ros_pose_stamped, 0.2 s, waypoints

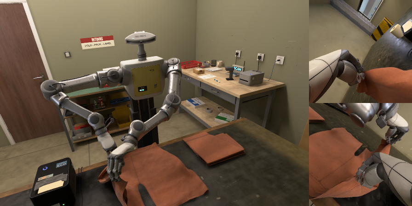R 485 -351 103, -5 7 -100, 97 23 -3, 0, tips 18 48 132, 24 62 135, 6 57 133, -11 58 131. L 732 -368 193, 52 -27 -81, -43 73 -53, 0, tips 18 -46 132, 25 -60 135, 6 -58 134, -11 -56 131. Base. Camera 1292 -359 768, -86 29 -42, 35 93 -8
right_pose: {position: {x: 0.4849, y: -0.3509, z: 0.1026}, orientation: {x: -0.621, y: -0.783, z: -0.011, w: 0.040}}
right_gripper: {position: 0.0000}
right_thumb: {thumb_x: 0.0183, thumb_y: 0.0481, thumb_z: 0.1318}
right_index: {index_x: 0.0243, index_y: 0.0619, index_z: 0.1348}
right_middle: {middle_x: 0.0057, middle_y: 0.0575, middle_z: 0.1331}
right_ring: {ring_x: -0.0110, ring_y: 0.0576, ring_z: 0.1311}
left_pose: {position: {x: 0.7316, y: -0.3680, z: 0.1931}, orientation: {x: -0.292, y: 0.905, z: -0.222, w: 0.217}}
left_gripper: {position: 0.0000}
left_thumb: {thumb_x: 0.0180, thumb_y: -0.0463, thumb_z: 0.1321}
left_index: {index_x: 0.0246, index_y: -0.0597, index_z: 0.1347}
left_middle: {middle_x: 0.0063, middle_y: -0.0585, middle_z: 0.1342}
left_ring: {ring_x: -0.0113, ring_y: -0.0563, ring_z: 0.1313}
base: {forward: 0.0000, left: 0.0000, turn_left: 0.000}

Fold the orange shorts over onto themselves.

right_pose: {position: {x: 0.4625, y: -0.3593, z: 0.1151}, orientation: {x: -0.504, y: -0.862, z: 0.004, w: 0.052}}
right_thumb: {thumb_x: 0.0182, thumb_y: 0.0563, thumb_z: 0.1287}
right_index: {index_x: 0.0233, index_y: 0.0536, index_z: 0.1318}
right_middle: {middle_x: 0.0066, middle_y: 0.0580, middle_z: 0.1329}
left_pose: {position: {x: 0.7320, y: -0.3675, z: 0.1940}, orientation: {x: -0.292, y: 0.906, z: -0.219, w: 0.215}}
left_thumb: {thumb_x: 0.0178, thumb_y: -0.0555, thumb_z: 0.1283}
left_index: {index_x: 0.0233, index_y: -0.0520, index_z: 0.1318}
left_middle: {middle_x: 0.0062, middle_y: -0.0561, middle_z: 0.1331}
left_ring: {ring_x: -0.0113, ring_y: -0.0570, ring_z: 0.1308}
base: {forward: 0.0000, left: 0.0001, turn_left: 0.000}
